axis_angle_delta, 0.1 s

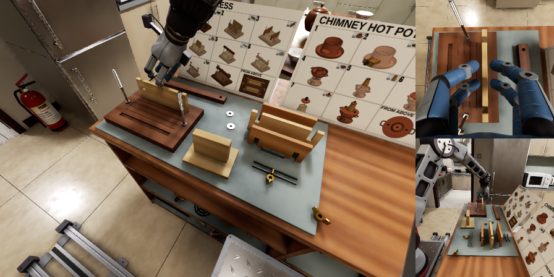R 670 581 145, -1 54 -84, 100 1 0, 16, tips 18 -16 146, 18 16 146, -18 17 146, -18 -16 146. Base. Camera 314 226 434, 55 29 -78, 47 -88 0

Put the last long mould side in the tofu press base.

position: 0.7 -5.0 0.8; rotation: -0.92 0.39 0.05 0.5; gripper: 2.2; thumb: 0.0 -0.3 0.0; index: 0.0 0.3 0.0; middle: 0.0 0.3 0.0; ring: 0.0 -0.3 0.0
base: 0.0 0.0 0.0
